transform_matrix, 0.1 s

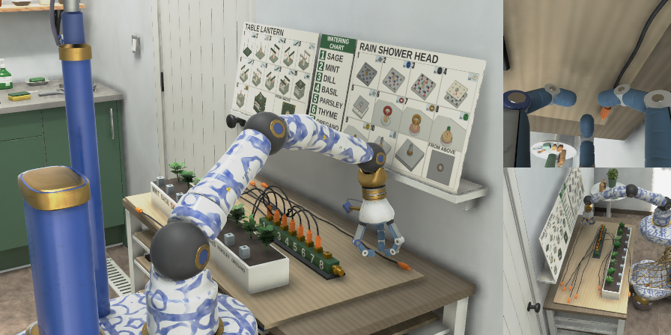R 653 80 896, 5 -17 -98, 95 -30 10, 30, tips 0 -23 133, 20 11 132, -20 11 132. Base. Camera -423 -1028 1623, 50 81 -31, 85 -53 0
matrix: 0.309 0.950 0.051 0.653 0.940 -0.297 -0.168 0.080 -0.144 0.100 -0.985 0.896; gripper: 0.030; thumb: 0.000 -0.023 0.133; index: 0.020 0.011 0.132; middle: -0.020 0.011 0.132
base: 0.000 0.000 0.000

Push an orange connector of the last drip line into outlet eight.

matrix: 0.181 0.975 0.129 0.672 0.970 -0.154 -0.189 0.054 -0.164 0.160 -0.973 0.892; gripper: 0.029; index: 0.020 0.012 0.132
